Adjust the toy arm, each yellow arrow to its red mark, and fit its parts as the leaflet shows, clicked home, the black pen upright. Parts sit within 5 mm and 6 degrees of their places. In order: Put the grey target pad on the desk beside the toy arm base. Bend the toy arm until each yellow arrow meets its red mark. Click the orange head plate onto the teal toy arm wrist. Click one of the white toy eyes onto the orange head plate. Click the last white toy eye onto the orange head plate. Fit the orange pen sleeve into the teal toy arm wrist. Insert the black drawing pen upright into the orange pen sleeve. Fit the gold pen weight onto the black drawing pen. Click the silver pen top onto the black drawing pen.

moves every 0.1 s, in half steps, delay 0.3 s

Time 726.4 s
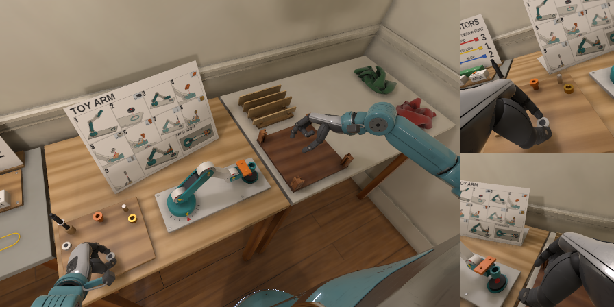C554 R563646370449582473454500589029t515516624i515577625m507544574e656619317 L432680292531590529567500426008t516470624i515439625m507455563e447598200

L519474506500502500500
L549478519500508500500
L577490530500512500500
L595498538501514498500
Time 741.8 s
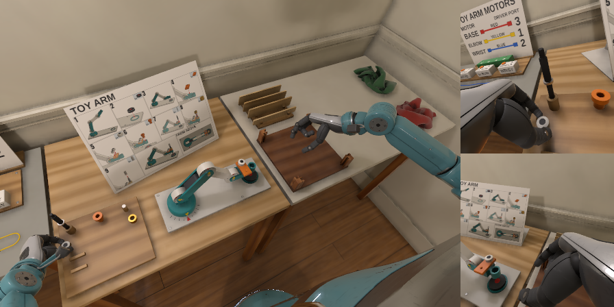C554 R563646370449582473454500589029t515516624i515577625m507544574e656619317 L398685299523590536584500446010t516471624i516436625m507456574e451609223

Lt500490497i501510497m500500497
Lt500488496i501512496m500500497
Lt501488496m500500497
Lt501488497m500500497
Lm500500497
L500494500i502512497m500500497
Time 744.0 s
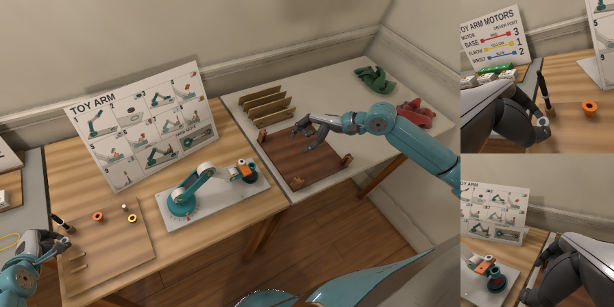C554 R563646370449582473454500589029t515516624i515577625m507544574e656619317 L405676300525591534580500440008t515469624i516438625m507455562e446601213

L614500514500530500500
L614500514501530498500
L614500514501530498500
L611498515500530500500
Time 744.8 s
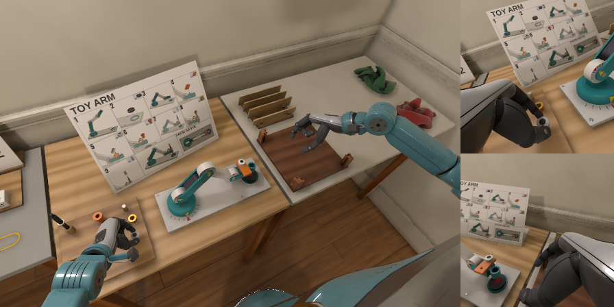C554 R563646370449582473454500589029t515516624i515577625m507544574e656619317 L449676305536591522551501414008t515469624i516438625m507455562e448602208

L607480534500532500500
L604476539500530500500
L601472541501530498500
L599466545501530498500
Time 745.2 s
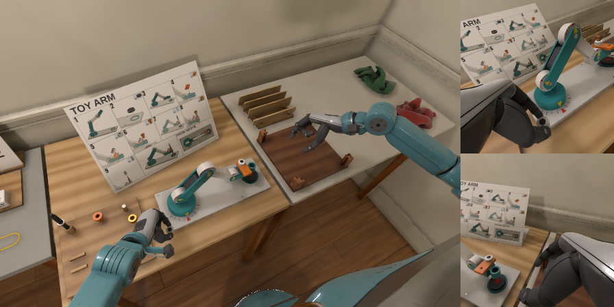C554 R563646370449582473454500589029t515516624i515577625m507544574e656619317 L475673310541591512527500404008t515469624i516438625m507455562e450607215

L597462548500530500500
L595462552500530500500
L589462558500532500500
L583466568500532500500
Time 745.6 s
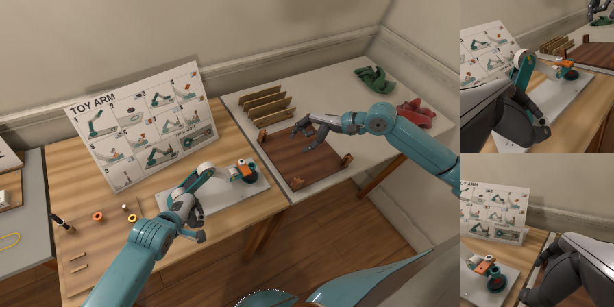C554 R563646370449582473454500589029t515516624i515577625m507544574e656619317 L496667319543590503506501400008t515469624i516438625m507455562e453611228

L574470579500532500500e543488610
L560480592500532500500
L543488603500530500500
L530500600500528500500t502488496
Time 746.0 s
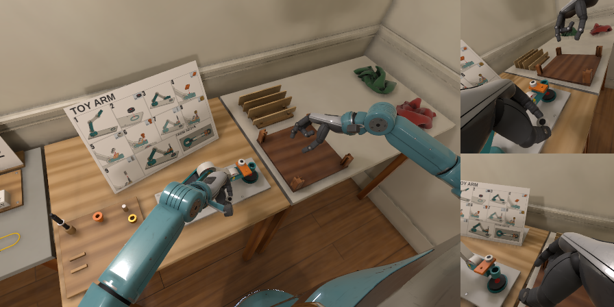C554 R563646370449582473454500589029t515516624i515577625m507544574e656619317 L514660332542591493483500401008t515469624i516438625m507455562e460611249

L520510590503524499500
L512522555502514501500
L503530523
L495526504
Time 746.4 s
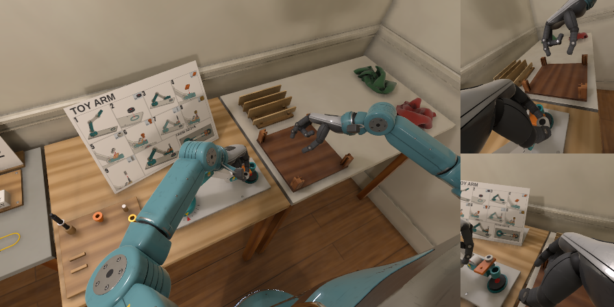C554 R563646370449582473454500589029t515516624i515577625m507544574e656619317 L523658352540590483462500408008t516469624i516438625m507455562e477607271

L497516501502500501500
L499506502
hold
hold
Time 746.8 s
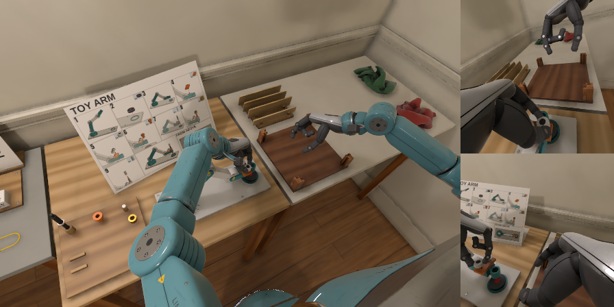C554 R563646370449582473454500589029t515516624i515577625m507544574e656619317 L524663357539590482458500409008t516469624i516438625m507455562e483607275

hold
hold
L499508502
L497516501503498499500
L499518502
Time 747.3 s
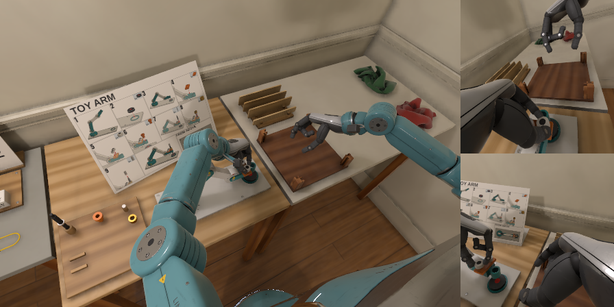C554 R563646370449582473454500589029t515516624i515577625m507544574e656619317 L524663357539591483458501409008t516469624i516438625m507455562e483607275

L498516499
L500512500
hold
hold
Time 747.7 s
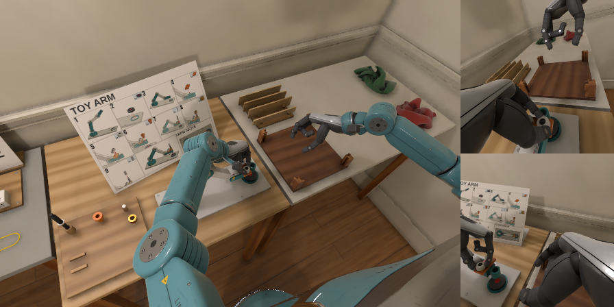C554 R563646370449582473454500589029t515516624i515577625m507544574e656619317 L524666357539591484458502409008t517469624i516438625m507455562e484608275

hold
L498500499
L498496499
hold
hold
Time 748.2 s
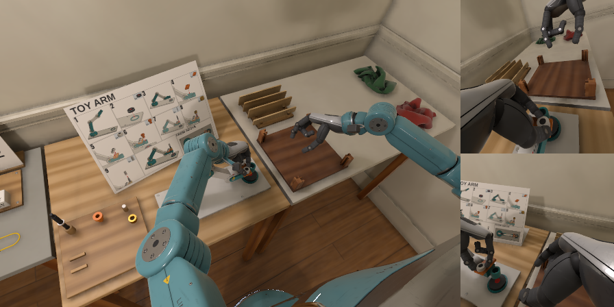C554 R563646370449582473454500589029t515516624i515577625m507544574e656619317 L524666357539591484458502409008t517469624i516438625m507455562e485608275

hold
L500498500t500494499i501506499
Lt501500500i500500501
Lt500501500i500499500
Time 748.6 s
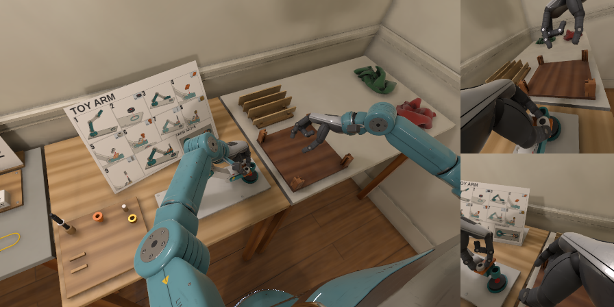C554 R563646370449582473454500589029t515516624i515577625m507544574e656619317 L524666357539591484458502409008t516469624i516438625m507455562e484608275

Lt500502500i500499499
Lt500502500i500498499
Lt500502500i500497500
Lt500508500i500492500m500501504
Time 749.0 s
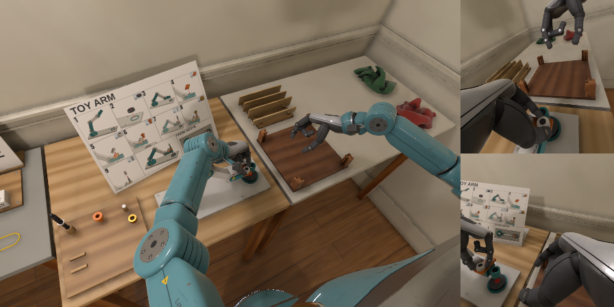C554 R563646370449582473454500589029t515516624i515577625m507544574e656619317 L524666357539591484458502409010t516471624i516436626m507455562e484608275

Lt499508500m500502507
Li499494500m499501508
Lm499500507
Lm500500505
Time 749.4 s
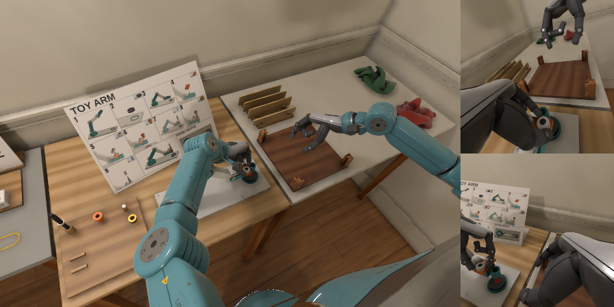C554 R563646370449582473454500589029t515516624i515577625m507544574e656619317 L524666357539591484458502409018t516476624i516430625m507456564e484608275

Lm500500502
L496492502m500500502
L488474505
L487464490500496500500
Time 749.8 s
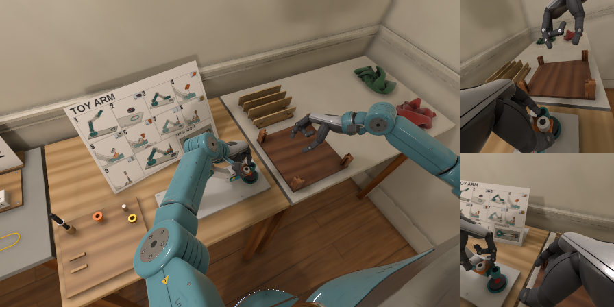C554 R563646370449582473454500589029t515516624i515577625m507544574e656619317 L524666357539591484458502409024t515480624i515426625m506457573e484608275

L494466462499490502500
L502474432498482503500e417508432
L508484405499476502500
L504496392499472502500
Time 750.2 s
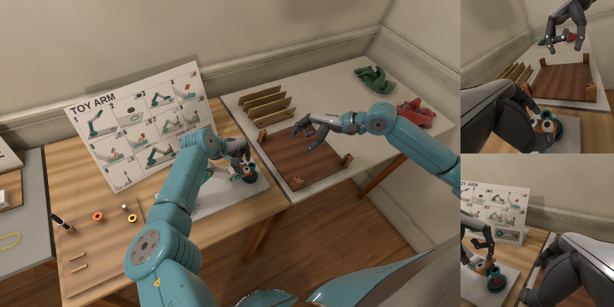C554 R563646370449582473454500589029t515516624i515577625m507544574e656619317 L522661356539591485460502408024t515480624i515426625m506457574e481607274

L481506392499470502500
L453512404499468502500
L427518422497468501500
L412522436496470502500
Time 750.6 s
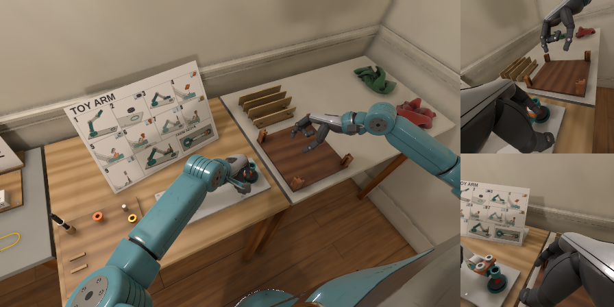C554 R563646370449582473454500589029t515516624i515577625m507544574e656619317 L522658337538592492477501403024t515480624i515426625m506457574e464610257

L405526445496472502500
L402526451498474503500
L398524458498474503500
L395522463498472503500
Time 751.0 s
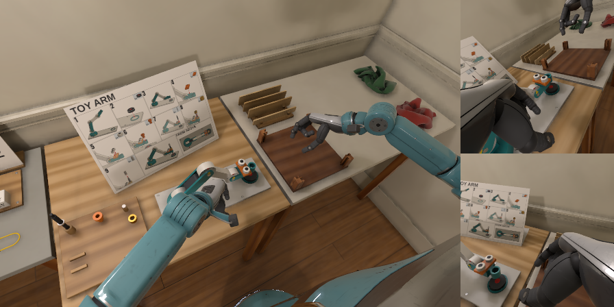C554 R563646370449582473454500589029t515516624i515577625m507544574e656619317 L506662321538593499500499400024t515480624i515426625m506457574e454611235

L391518470498472503500e482470451
L391516477498472503500e483470461
L389512485500470504500
L389510492498470503500
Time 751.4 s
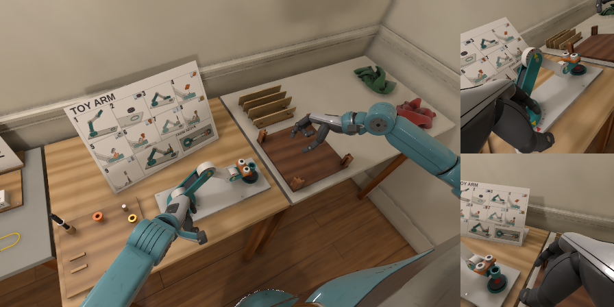C554 R563646370449582473454500589029t515516624i515577625m507544574e656619317 L482668312535594506522498403024t515480624i515426625m506457574e449605218

L389506501498472503500
L387504509500472504500
L388502514499472506500
L389500517497472505500
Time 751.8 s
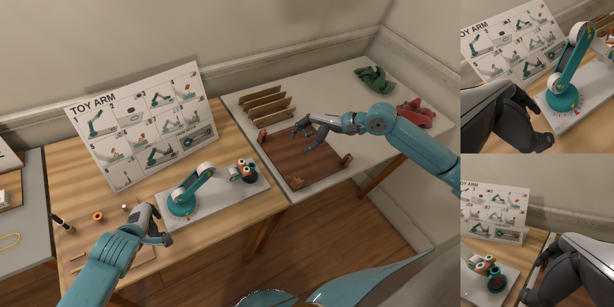C554 R563646370449582473454500589029t515516624i515577625m507544574e656619317 L458670310531594512542498409024t515480624i515426625m506457574e446601213

L390498520498472503500
L391498518500472504500
L396500517500474504500
L409500515500478504500
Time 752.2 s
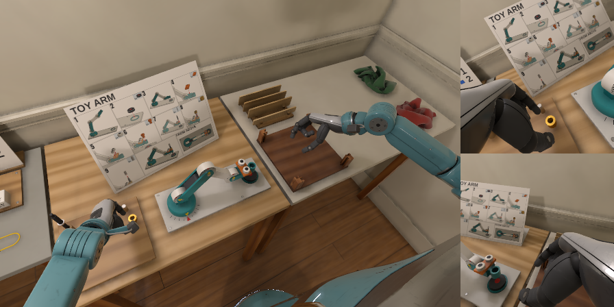C554 R563646370449582473454500589029t515516624i515577625m507544574e656619317 L437670313526595516558498418024t515480624i515426625m506457574e446601216

L430500513500484504500
L456500509500488504500e501496526
L477500503499494502500
hold
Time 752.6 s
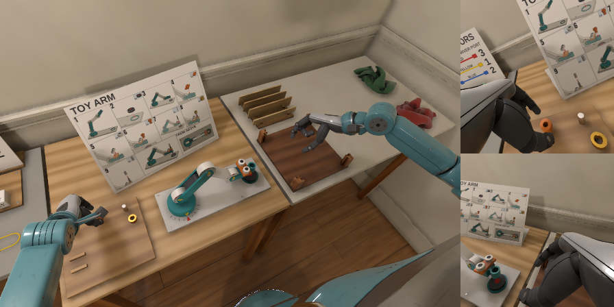C554 R563646370449582473454500589029t515516624i515577625m507544574e656619317 L417670317521596520571499429024t515480624i515426625m506457574e447602223

hold
hold
L503512502
L506528506
